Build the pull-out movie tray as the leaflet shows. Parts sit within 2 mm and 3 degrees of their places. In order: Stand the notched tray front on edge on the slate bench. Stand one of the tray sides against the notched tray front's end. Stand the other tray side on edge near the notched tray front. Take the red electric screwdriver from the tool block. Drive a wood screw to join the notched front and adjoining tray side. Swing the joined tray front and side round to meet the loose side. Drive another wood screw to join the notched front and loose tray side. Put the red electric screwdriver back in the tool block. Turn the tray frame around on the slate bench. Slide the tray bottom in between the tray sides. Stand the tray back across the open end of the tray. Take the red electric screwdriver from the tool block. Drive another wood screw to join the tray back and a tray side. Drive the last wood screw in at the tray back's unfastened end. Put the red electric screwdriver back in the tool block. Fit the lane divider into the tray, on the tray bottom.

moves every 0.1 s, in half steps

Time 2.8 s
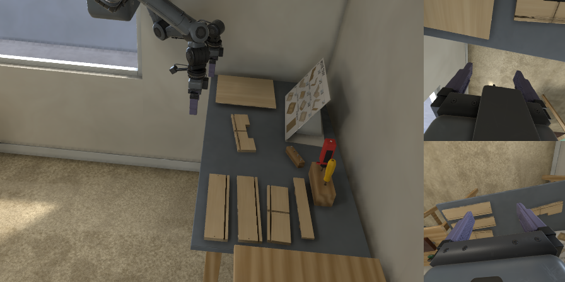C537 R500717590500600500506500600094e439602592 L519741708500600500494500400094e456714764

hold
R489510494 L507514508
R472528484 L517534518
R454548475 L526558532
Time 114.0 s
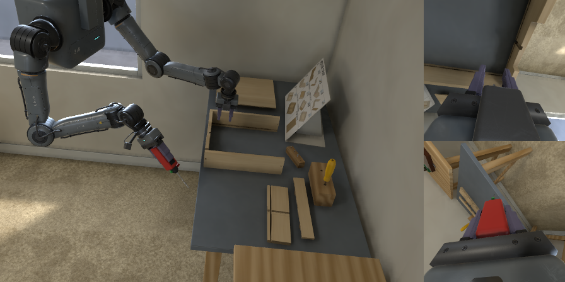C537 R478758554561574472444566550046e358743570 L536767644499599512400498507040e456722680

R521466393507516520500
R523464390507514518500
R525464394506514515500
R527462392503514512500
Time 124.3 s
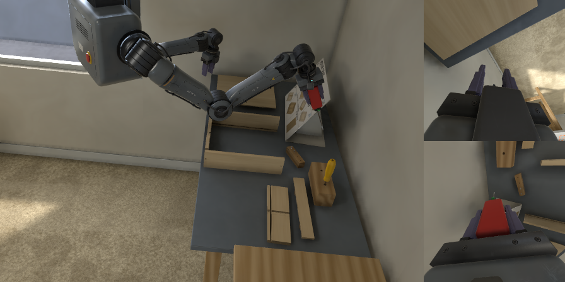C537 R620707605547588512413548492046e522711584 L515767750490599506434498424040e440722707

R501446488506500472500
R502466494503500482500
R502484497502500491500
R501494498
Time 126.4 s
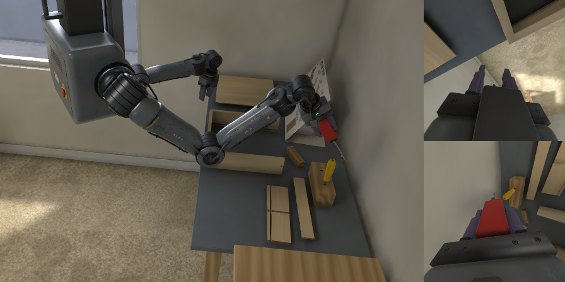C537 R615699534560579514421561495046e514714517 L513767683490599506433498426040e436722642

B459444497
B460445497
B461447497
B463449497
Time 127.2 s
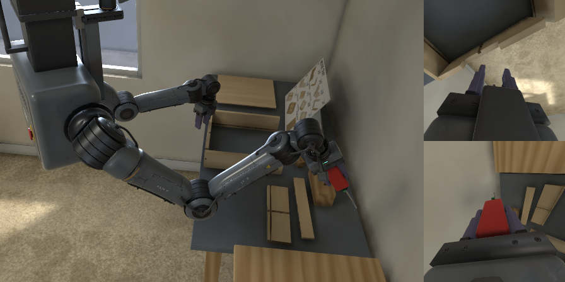C537 R609699475560579513420561497046e508714461 L510767626491599506431498427040e433722587

B479471498
B483477498
B487483499
B492488500
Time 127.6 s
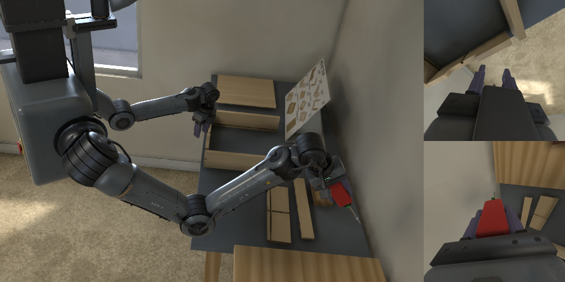C537 R607699461560579512420561497046e506714447 L509767612491599506431498428040e431722573

hold
hold
hold
hold
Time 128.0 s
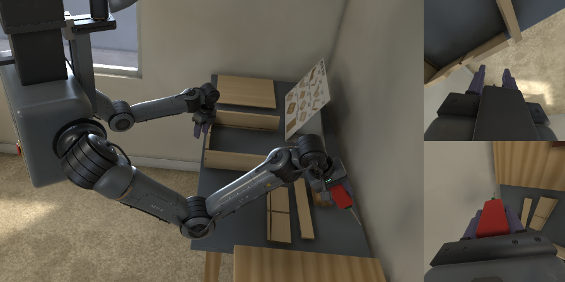C537 R607699460560579512420561497046e506714446 L509767611491599507431498428040e431722572

hold
hold
hold
L503502500501484498500
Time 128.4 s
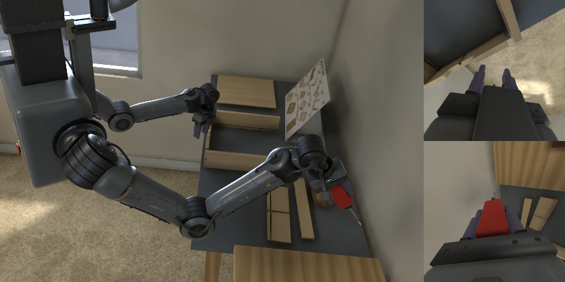C537 R607699460560579512420561497046e506714445 L509767611491599507431498428040e431722572

L505504496502466497500
L508504493502450494500
L509506492503436492500
L510506490505428494500
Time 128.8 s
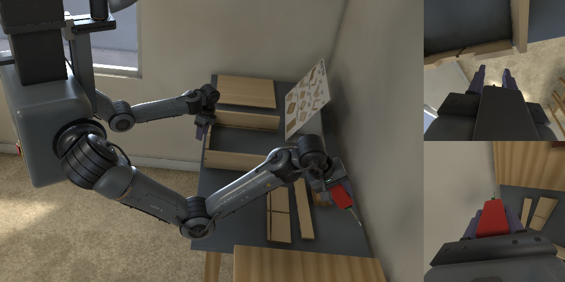C537 R607699459560579512420561497046e506714445 L510768610493600505462502408040e432721571

L510506490504426495500
L512506491502426494500
L510506493502426494500
L510506490502426494500
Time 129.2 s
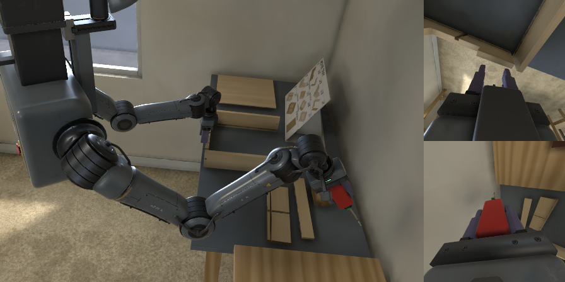C537 R607699459560579512420561497046e506714445 L512769608494600504518505402040e435720570

L510508490502426494500
L509508492502424494500
L509506492501424496500
L512506491499422494500
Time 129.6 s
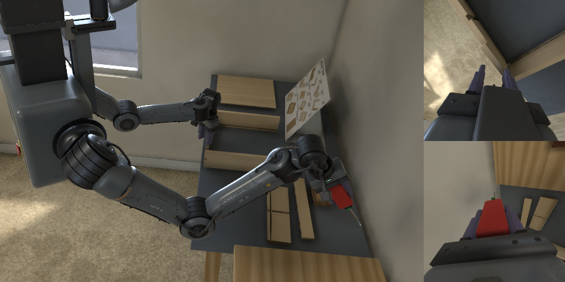C537 R607699459560579512420561497046e506714445 L514771606497600502570504428040e438717568

L512506491499422494500e526478485
L510506490500424497500e529476485
L509504492500430497500e525478487
L506504495500448497500
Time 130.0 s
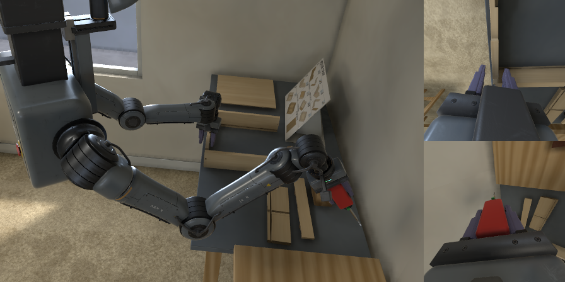C537 R607699459560579512420561497046e506714445 L516773604499600500598501478040e444713564

L504502498498466499500
L502500497500484500500
hold
hold
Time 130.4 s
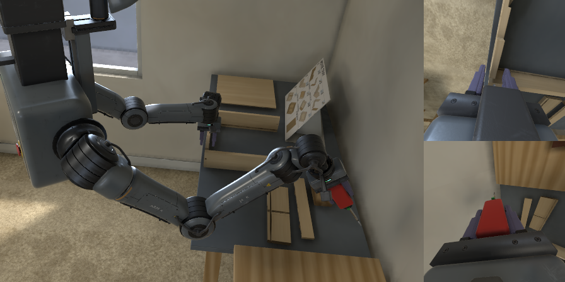C537 R607699459560579512420561497046e506714445 L517773604500600500600500494040e446711563

hold
hold
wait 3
R505500504498498499500
R514506511496496495500
